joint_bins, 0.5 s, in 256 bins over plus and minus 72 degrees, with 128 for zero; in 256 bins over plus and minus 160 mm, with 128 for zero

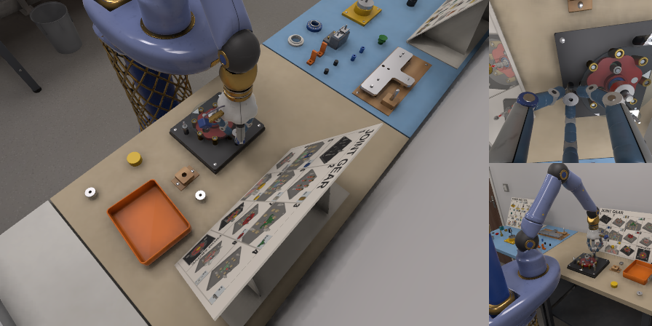R joints 26 30 11 114 -10 37 -152, 458 -122 925, -1 -1 -100, -80 60 0, 23, tips 0 -18 147, 17 10 147, -18 10 147. Torso joints 583. Base. Camera 736 -418 1517, -30 36 -88, 73 68 3

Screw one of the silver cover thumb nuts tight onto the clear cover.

116 127 114 128 139 127 177 8 128 142 120 109 117 115 147 116 114 128 128 128 128
